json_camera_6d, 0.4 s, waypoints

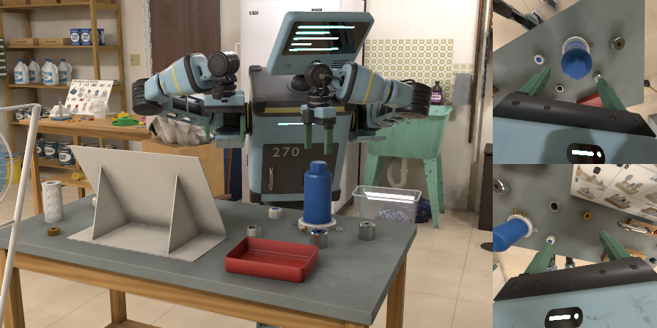R -61 -77 1579, 1 98 22, -100 2 -5, 88. L 208 -48 1603, 2 97 22, 47 19 -86, 88. Base. Camera 554, -1 -97 -22
{"right": {"position": [-0.061, -0.077, 1.579], "rotation": [0.053, 0.220, -0.974, -0.999, 0.020, -0.050], "gripper": 0.088}, "left": {"position": [0.208, -0.048, 1.603], "rotation": [0.884, -0.123, 0.450, 0.466, 0.189, -0.864], "gripper": 0.088}, "base": [0.000, 0.000, 0.000]}

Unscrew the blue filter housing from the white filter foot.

{"right": {"position": [-0.061, -0.077, 1.579], "rotation": [0.053, 0.220, -0.974, -0.999, 0.020, -0.050], "gripper": 0.088}, "left": {"position": [0.209, -0.019, 1.606], "rotation": [0.895, -0.110, 0.431, 0.445, 0.195, -0.874], "gripper": 0.070}, "base": [0.000, 0.000, 0.000]}
